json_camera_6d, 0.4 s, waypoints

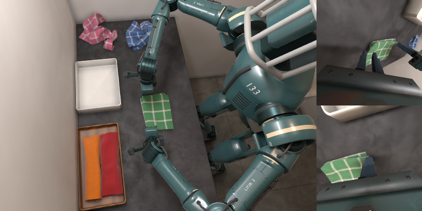R -66 -59 1147, -13 44 89, -17 -89 42, 0. L -26 119 1057, -3 -22 97, -9 -97 -23, 16. Camera 1063, 6 -42 -91
{"right": {"position": [-0.066, -0.059, 1.147], "rotation": [-0.977, 0.093, -0.190, -0.167, -0.891, 0.422], "gripper": 0.000}, "left": {"position": [-0.026, 0.119, 1.057], "rotation": [-0.995, 0.094, -0.013, -0.089, -0.970, -0.225], "gripper": 0.016}}

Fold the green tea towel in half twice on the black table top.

{"right": {"position": [-0.024, -0.078, 1.157], "rotation": [-0.981, 0.108, -0.160, -0.164, -0.903, 0.397], "gripper": 0.000}, "left": {"position": [0.017, 0.112, 1.057], "rotation": [-0.992, 0.101, -0.070, -0.109, -0.987, 0.117], "gripper": 0.010}}
